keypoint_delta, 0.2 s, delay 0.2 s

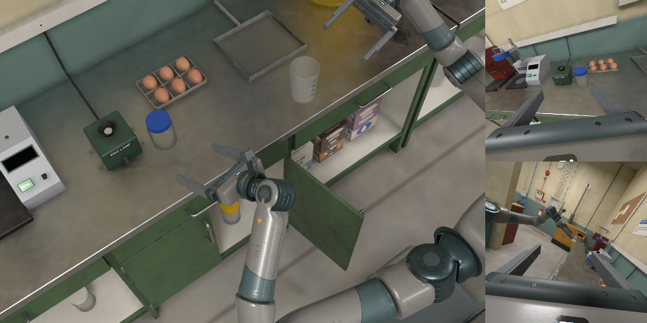R 221 1042 1009, -67 7 -74, -72 -31 62, 128. L -176 1093 662, -72 39 57, 65 11 75, 117. Camera 1992, -5 85 52, 100 6 0

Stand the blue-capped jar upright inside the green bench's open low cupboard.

R500500500500501499500500499 L458496629499547468532567453
